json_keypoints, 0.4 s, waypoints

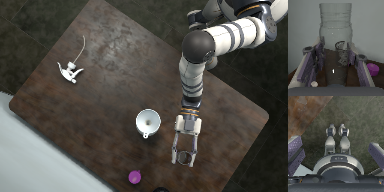R 281 17 343, 0 0 -100, 0 -100 0, 120. L 339 596 174, 33 94 -3, 94 -33 0, 44. Camera 464 515 1252, -3 -14 -99, -99 16 0
{"right": {"points": [280.7, 16.8, 463.2, 280.9, 86.9, 343.3, 280.8, -53.0, 343.2]}, "left": {"points": [299.6, 483.0, 178.2, 369.3, 585.8, 174.0, 308.4, 606.9, 174.1]}}

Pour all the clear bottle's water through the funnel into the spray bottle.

{"right": {"points": [280.6, 16.7, 463.2, 280.9, 86.8, 343.3, 280.8, -53.2, 343.2]}, "left": {"points": [290.5, 500.6, 185.8, 381.6, 583.2, 192.2, 337.4, 612.6, 206.0]}}
